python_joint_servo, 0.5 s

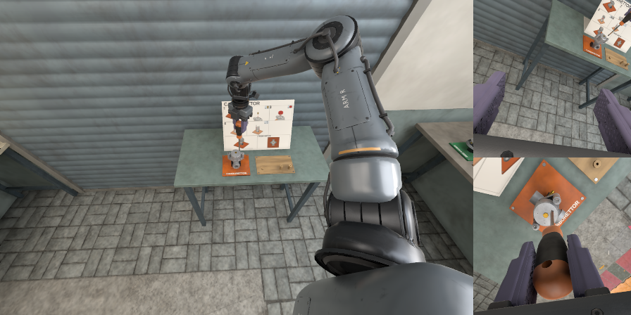R joints -37 122 3 80 -55 31 25, 433 -631 304, 0 0 -100, -97 23 0, 33. L joints 75 65 -53 97 -66 33 -100, 546 244 499, 24 -82 -53, -85 -44 30, 94. Torso joints 615. Base. Head -65 52. Camera 191 -68 862, 26 -56 -79, -91 -42 0
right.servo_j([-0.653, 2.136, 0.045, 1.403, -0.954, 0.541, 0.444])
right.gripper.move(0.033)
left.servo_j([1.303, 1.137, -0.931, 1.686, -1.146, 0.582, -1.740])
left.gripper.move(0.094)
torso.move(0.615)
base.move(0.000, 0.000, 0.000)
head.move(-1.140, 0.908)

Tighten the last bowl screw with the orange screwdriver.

right.servo_j([-0.675, 2.287, -0.119, 1.425, -0.692, 0.653, -0.409])
right.gripper.move(0.023)
head.move(-1.138, 0.908)
